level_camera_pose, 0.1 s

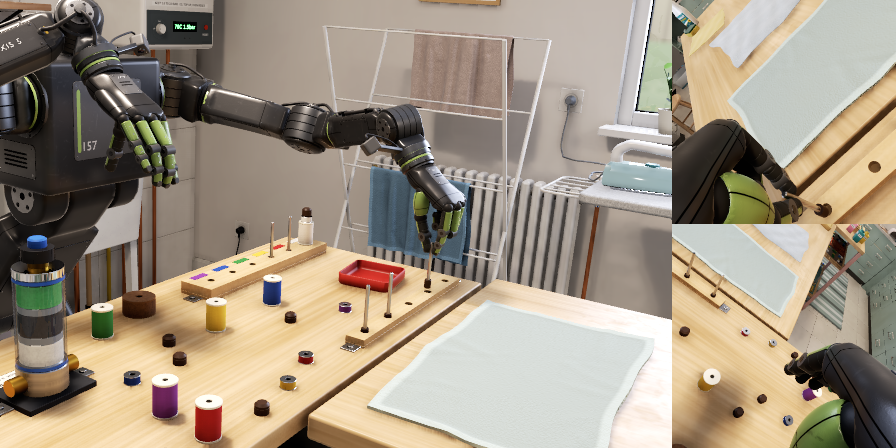R -266 235 1090, 0 100 0, 85 0 -53, 96, tips 15 -12 123, 21 106 124, 4 106 125, -13 107 122, -28 104 102. L 191 380 1281, 0 100 0, -75 0 66, 0, tips 15 -38 125, 16 -54 126, 7 -45 66, -10 -41 59, -22 -40 53. Base. Camera 476, 2 26 96, 100 -6 0
R433559523500600500585500447096t500500500i500500500m500500500r500500500l500500500 L548595570500600500425500566000t500500500i500500500m500500500r500500500l500500500 B500500500

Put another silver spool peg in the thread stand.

L545586571500600499429501570000t501493498i501507498r500501500
